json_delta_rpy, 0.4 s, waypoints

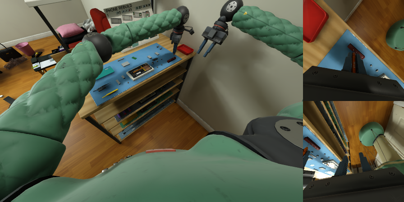R 614 -456 157, -20 46 -86, -91 -41 0, 34. L 798 -366 80, 0 -1 -100, -81 59 -1, 12. Base. Camera 131 -25 505, 54 -13 -83, -24 -97 0

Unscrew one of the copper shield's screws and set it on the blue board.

{"right": {"position": {"x": 0.0, "y": 0.1, "z": 0.0}}, "left": {"position": {"x": 0.6, "y": 0.1, "z": -1.9}, "grip": 0.00}, "base": {"forward": 0.1, "left": -0.1, "turn_left": 0.0}}
